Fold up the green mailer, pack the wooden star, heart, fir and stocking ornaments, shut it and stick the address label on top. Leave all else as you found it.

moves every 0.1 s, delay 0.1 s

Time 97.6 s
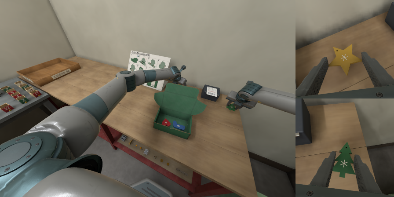C543 R654635367539583539571500429042e645553260 L577634431547574548571501429079e471574359 E526543

hold
hold
L498498498
hold
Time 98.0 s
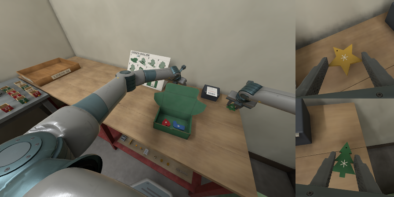C543 R654634367539583539571500429042e645553260 L577634431547574548571501429079e470574359 E526543

R499498499
hold
R499498499
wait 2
R476494485500486500500e509493485 L475494488499506501500e471494506
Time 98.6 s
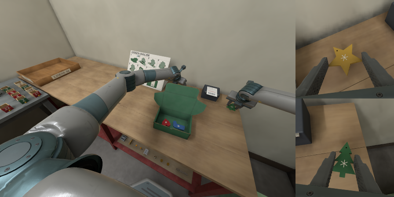C543 R654634367539583539571500429042e645553260 L577634431547574548571501429079e470574358 E526543

R452489471499472499500e519487467 L451490476499513502500
R432483458499461499500e524483456 L430486465499518502500
R422481453498457500500e522484455 L424485458499521503500
R422482451498456501500e519487457 L423487456498522503500
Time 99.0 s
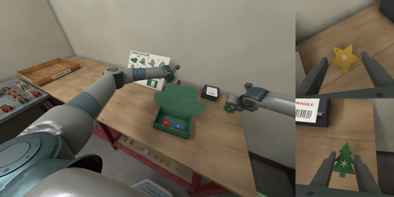C543 R637630356525583550591498458042e652548248 L560631423552575540559502419079e446571362 E526543

R423486449497456501500e516488460 L424490456498522504500
R425487447498456501500e512488465 L425492455498521504500
R424487445498456501500e510486468 L425493453498520503500
R422484447498456501500 L425494451498519503500
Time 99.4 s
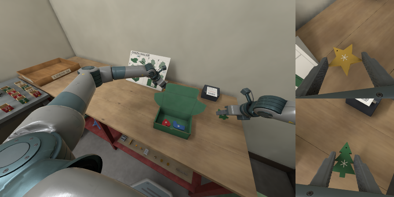C543 R612626340499584554600497506042e656544235 L535628409557578526538503408079e418568358 E526543

R419481452498455500500 L426494449498519503500
R416478463497455500500 L429494446499519503500
R414476474497454500500e488479526 L432493442499519503500
R412478490497454501500e480481546 L439490435499519503500
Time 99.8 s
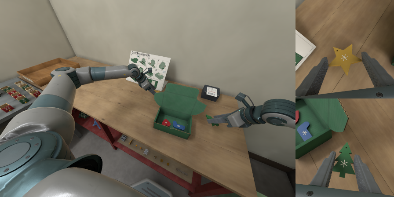C543 R586619328474585545585497553042e656538235 L512627393558580514519504402079e395565349 E526543

R413483502498455501500e473490560 L447486429498520503500
R418499512498456501500e468506570 L463481423498521504500
R427518515499460501500e465520570 L479478419498522504500
R447537513499472501500e471530556 L504478419498521504500
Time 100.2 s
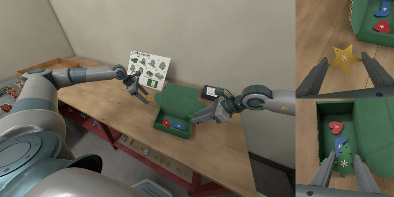C543 R560618330457587525549500587042e647538255 L499621370557582501497503400079e381562339 E526543

R467549508500484501500 L526480424498521504500e520493516
R483553504 L549485435499520504500
R491552502 L564493449499518503500
R495544501 L572506466499516502500
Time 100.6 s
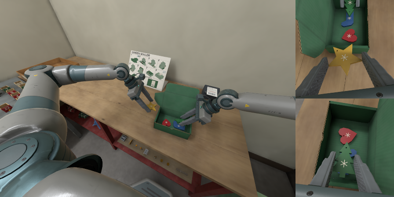C543 R551635333453586518536501593042e642548266 L510616348552584488475501403079e391560346 E526543

R497533500 L570519480499513502500
R498520499 L553534488500509501500e558520525
L534546492e538525513
L518551494e520527504
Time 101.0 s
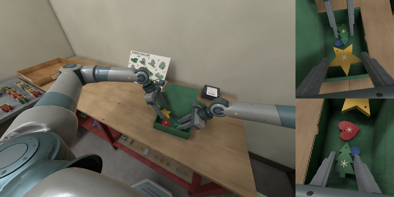C543 R550644333453586518537500593042e640554267 L529626342548585480463500407079e411566356 E526543

L510551495e513527501
R500499499 L506543497
L503533498
L501519499
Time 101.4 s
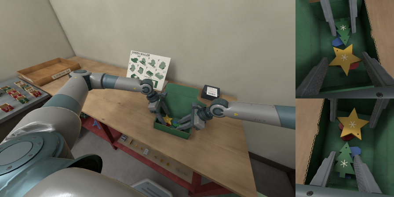C543 R550643333453586518537500593042e640554267 L532641342549585480463500407079e415573356 E526543

hold
hold
L499501499
hold
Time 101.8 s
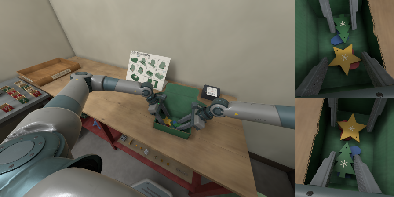C543 R550643333453586518537500593042e640554267 L532643342549585481463500407079e415574356 E526543

hold
hold
hold
R500500499
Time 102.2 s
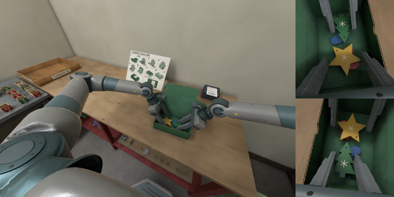C543 R550643333453586518537500593042e640554267 L532643342549585481463500407079e414574356 E526543

hold
hold
R500499499500500500516 L500499499500500500510
L500499499500500500508
R500499499
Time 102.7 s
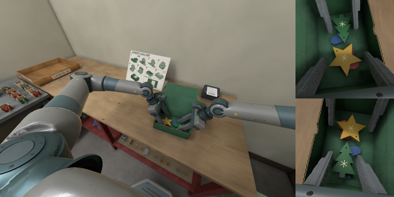C543 R550644333453586518537500593058e640554267 L532643342549585481463500407089e414575356 E526543

hold
R501489498 L500492499
R503471498 L499479499
R506451497 L496464500
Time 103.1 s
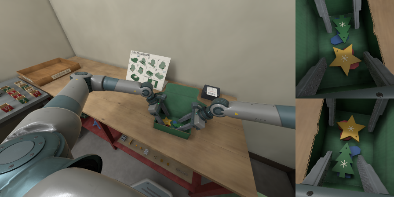C543 R550641333453586518537501593058e641552266 L532641341549585481463500407087e414574355 E526543

R509437495e508464485 L493453501
R514443489497500491500 L489448502
R523462480491500476500 L484448502e487471498
R527488476485500461500e457445538 L474456502
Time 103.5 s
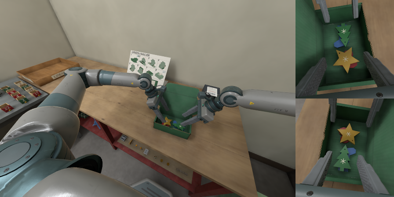C543 R554623330460590516537500593058e641537264 L528625343549585481463500407087e410566356 E526543

R527509479481500452500e438471560 L460469501
R522521485482501453500e436502565 L455482500
R514524492487501467500e454522549 L467491499
R507524496 L483495499
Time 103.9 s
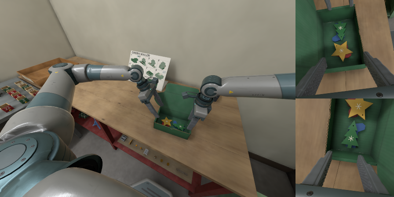C543 R562628324507600497537500593058e625532281 L517618343549585481463501407087e399561350 E526543

R504523497498500493500
R503519498
R502515498 L501499498
hold
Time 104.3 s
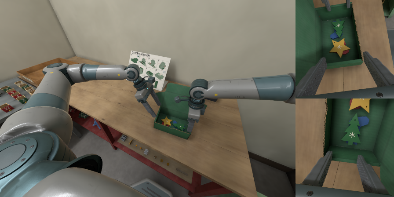C543 R563631325513599495538500593058e622536285 L515617343549585481463500407087e398561351 E526543

R501514498
hold
hold
hold
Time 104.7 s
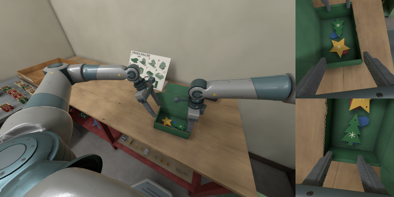C543 R563631325514599495538500593058e621536286 L515617343549585481463500407087e398561351 E526543

hold
L502499500
L503499501
hold
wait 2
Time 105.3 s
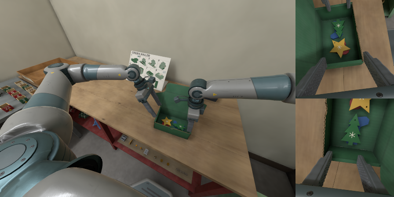C543 R563631325514599495538500593058e621536286 L516617344549585481463500407087e399561351 E526543

hold
R501504499503500508500 L504505498512499513480
R500496500506500516500 L507510498525497525500
R499495500510500526500 L514516504535491531500
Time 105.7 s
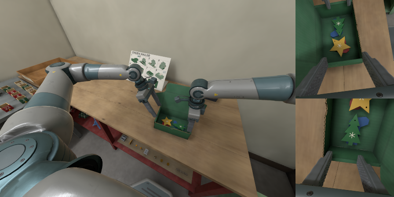C543 R563631325508600497538500593058e626537282 L517619343540591489463505407067e407558354 E526543

R498496500513500532500 L519519512539485530500
R498503499511500526500 L518525518542479522500
R497509499507500516500 L513529520542477513500
R498512499 L505527517535481505500
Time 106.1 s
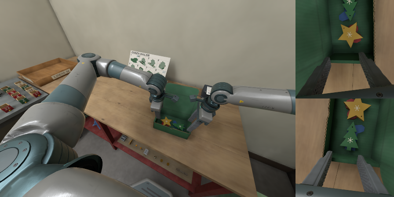C543 R561630326479597509538500593058e639545268 L520628348510593535475537410067e439555363 E526543

L497522512523487500500
R498512499 L494518508512493499500
L494517504
L495518502e501509499
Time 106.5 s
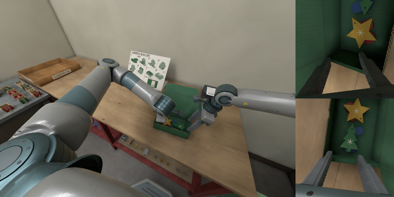C543 R562630326478597509537500593058e641547267 L521634351505584554485554417067e450561364 E526543

L495520502e498510499
L496515501
L496514501
hold
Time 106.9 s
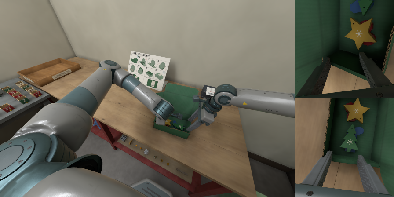C543 R562631327477597509537500593058e641547268 L521636352505582557486557419068e451563364 E526543

hold
hold
L498506502
R498511499 L501499503494501502500
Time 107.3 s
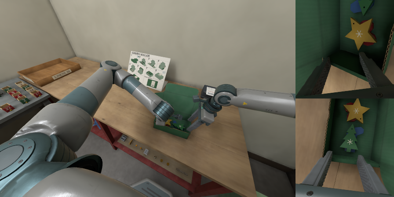C543 R562631327477597509537500593058e641547268 L521636352506581558486558420068e452563364 E526543

R498505500 L504487501490504503500
R499496501501501499500 L504475497484509503500e477468502
R501481497505501495500e499480498 L495462488476517499500e445457498
R504465493509501490500e499465495 L482453478469523493500e409459491
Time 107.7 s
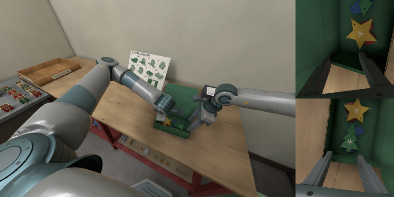C543 R562629325479597510538499592058e640545266 L521630350507589545478545414067e445555363 E526543

R504460490510501489500 L477456475471522490500e405471486
R502472491507500492500 L483469481480515491500
R502488496504500496500
hold
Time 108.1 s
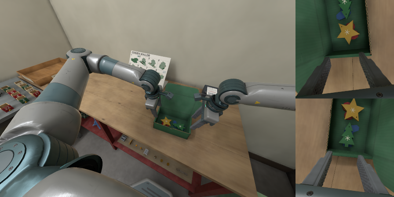C543 R564619323488597519538487592058e641536265 L516620345521596520464526410067e425548360 E526543

L502499499
hold
B499500501
B491500504
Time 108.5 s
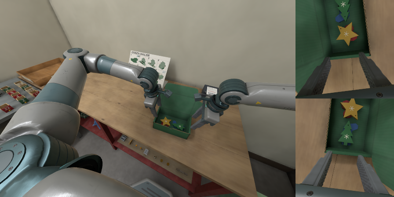C543 R564619323489597520538486592058e640535264 L516619345522596517463524410067e421547359 E526543

R499499498 B476501510
B461501516
B451501519
B447501521
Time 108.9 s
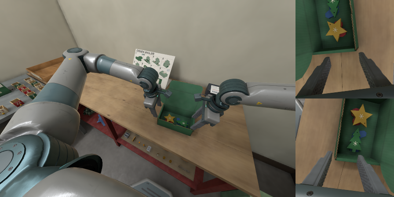C543 R563619322489597520538486592058e640535263 L515619344522596517463524410067e420547358 E526543

B452501519
B463501515
B479501509
hold
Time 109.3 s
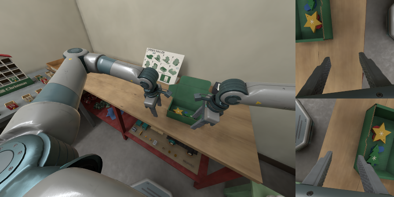C543 R564619324489597520538485591058e642535267 L516619346522596517463525410067e423548362 E526543

hold
hold
hold
hold
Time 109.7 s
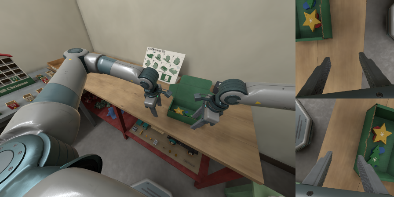C543 R563620323489597519538486592058e640535264 L516620344522596517463524410067e420547358 E526543

hold
hold
hold
hold
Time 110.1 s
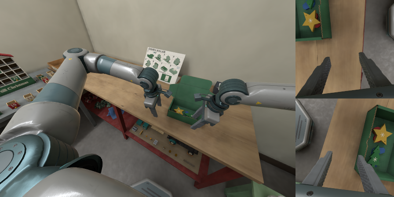C543 R564619323489597520538486592058e640535264 L516619345522596517463524410067e421547359 E526543

hold
hold
E491500
E468500
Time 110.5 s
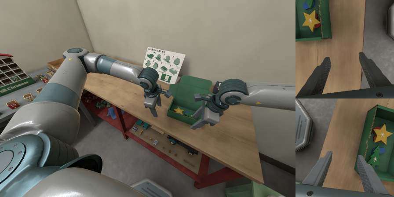C543 R563619323489597520538486592058e640535265 L516619345522596517463524410067e421547359 E526543

E437500
E413500
E408500
E426500
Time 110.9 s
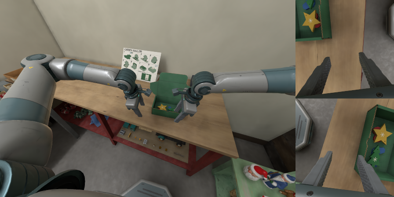C543 R530619338483597515508486599058e622535306 L478619344516596523493524403067e383547328 E508543

hold
hold
hold
hold
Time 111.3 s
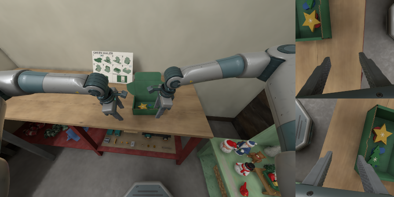C543 R513619341481597513493486599058e608535323 L461619339512596525507524403067e369547310 E500543

hold
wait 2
R512490520497501502477 L498492521496500498469
R524481540494501503500 L495485542493499495500
R535473557492502505500 L492479560490499493500
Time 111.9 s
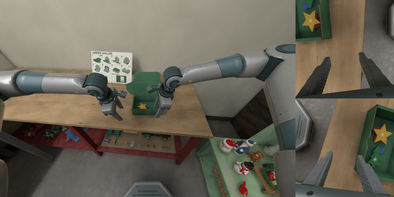C543 R515618344481597511493487599035e611535322 L460618342513596523508522403043e369547309 E500543

R538471562492502505500 L492477565489499492500
R539470563492502506500 L491476567488499491500
R539470563492502505500 L491476566489499491500e522497518
R539470563491502505500 L491476566489499491500
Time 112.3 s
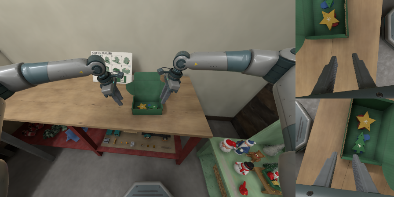C543 R525610362476597503495496600035e616537319 L458612361520597512510510401036e370547310 E500543

R537472563492502505500e482501511 L493476565489499492500
R531481561492502505500 L499480562490499493500
R525491558493502505500 L506486557491500493500
R516505549494502504500 L511497546493500494500
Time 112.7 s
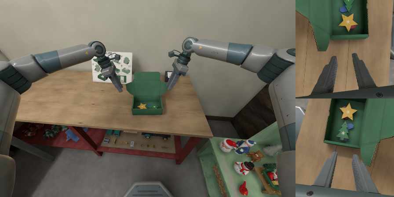C543 R537601383470595493497506600035e612537321 L455605382529596498511495401036e381546318 E500543

R505521534496502502500 L514512528
R495534517498501501500 L515526512498499499500
R487541504 L515535500
R487537498 L513532497
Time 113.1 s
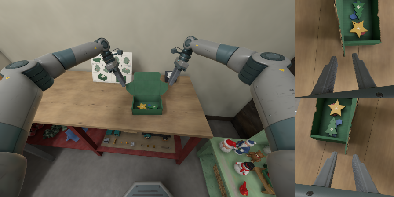C543 R540608396465593487499513599035e601545327 L460608394534594491511487401036e394550325 E500543

R491524497 L508521497
L504510498
hold
hold
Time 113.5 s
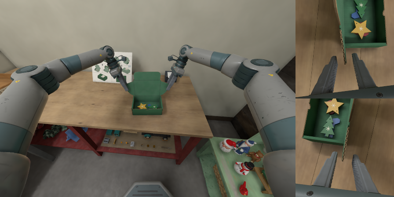C543 R537615396466593488499512599035e601548328 L463615394534594492511487401036e395553326 E500543

hold
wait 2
L500499498
L499499497
hold
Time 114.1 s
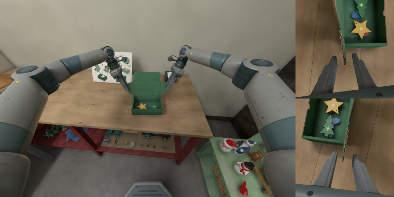C543 R537616396466593488499512599035e601548328 L463616393534594492511487401036e395553326 E500543

hold
hold
R500499498500500500465 L500499499500500500465
hold
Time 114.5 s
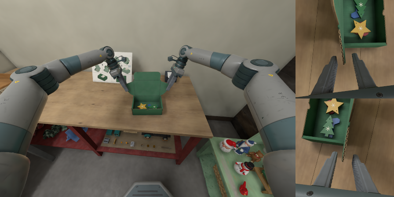C543 R537616396466593488499512599030e601548328 L462616393534594492511487401024e394553326 E500543

hold
R500499499
R499499498500502500500 L500499498500499500500
R498498492501515498500e512488494 L501498493501487501500
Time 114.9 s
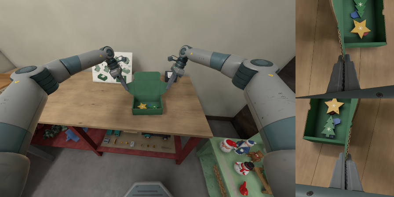C543 R537616396466593488499513599002e601548328 L463616393534594492511488401002e394553326 E500543

R497498484501531496500 L503497486501473503500
R495498477502542495500 L505497481502462504500e473481485
R492498475503546495500 L508497479503458504500e479475487
R490498476503546496500 L510498480503458504500e486475490
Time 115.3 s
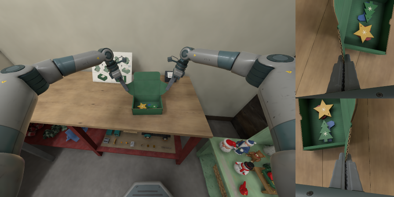C543 R536616390468595503538509592002e611541322 L463616389530595506546491411002e385549321 E500543

R489500479504544497500 L512499481504459503500
R487500481505542497500 L514499482505461502500
R486501482506541498500 L514500484506462502500
R485502484507541499500 L516501485507462501500e514482506
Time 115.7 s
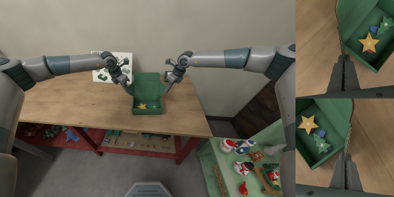C543 R532616384478595523577503563002e613530319 L467616383520595524581498441002e383542320 E500543

R484503485507540500500e479489508 L516502487507463500500e521483510
R483504487508541501500e480508513 L517503488508462499500
R482505488510542502500e477529519 L518504489510460498500
R481507490512542504500e475544522 L519506490512460497500
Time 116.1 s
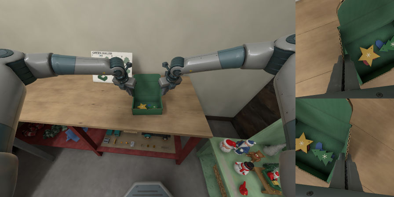C543 R528616380490592537596499528002e609527321 L472616380509592537597501475002e388538322 E500543

R486510490518532504500e481545518 L514509490518470496500
R492513489523519504500 L508513489523483497500
R498516488527507502500e494533507 L502516488527494499500
R500518489529501500500e492530507 L500517488529500500500
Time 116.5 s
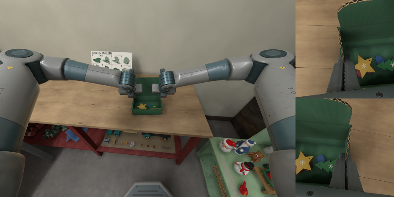C543 R523619377501582558600502495002e603540326 L476620377497582557600499506002e397539326 E500543

R502519491528498499500e489532507 L499518490529503501500
R502518492527497498500 L499517492527504502500
R502513494519497498500 L500512493520503501500
R501507496511499499500 L500507495
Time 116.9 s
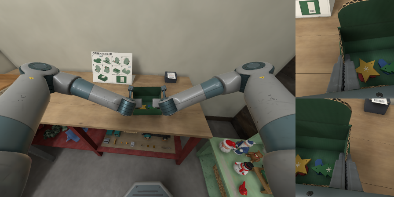C543 R524628374500557582600502499002e600554329 L475628374499557582600499502002e400554329 E500543

hold
hold
hold
hold
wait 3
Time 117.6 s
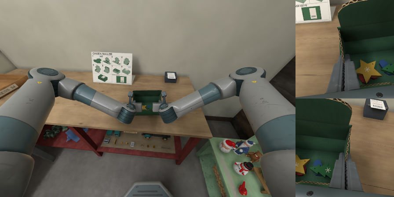C543 R524628374500554584600502499002e600556329 L475628373499554584600499502002e400557329 E500543

R501500501
hold
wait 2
R500499498500501499540
R501497495500501499540
